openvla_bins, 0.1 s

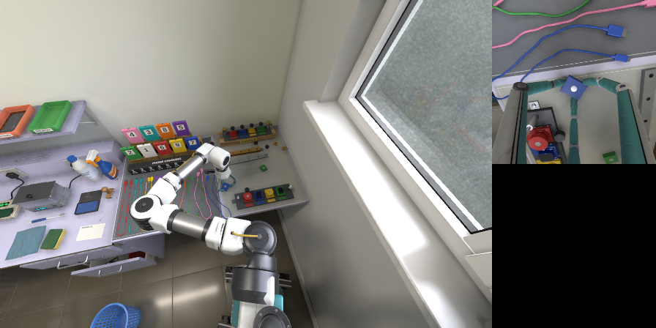R -121 130 1095, -1 55 83, 44 -75 50, 42, tips 0 -27 199, 24 13 199, -24 13 199. Base. Head -84 56. Camera 996, 0 -55 -83

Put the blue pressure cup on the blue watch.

132 126 123 128 126 124 39 128 128 128 128 128 128 128 128 128 128 128 128 128 128
